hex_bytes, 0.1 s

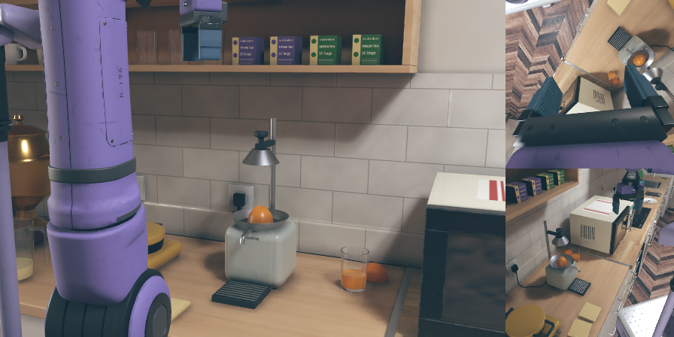R -96 -33 982, 0 100 0, -39 0 92, 94. Camera 539, 0 18 98, 100 -1 0

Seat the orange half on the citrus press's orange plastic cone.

801800800801801800000
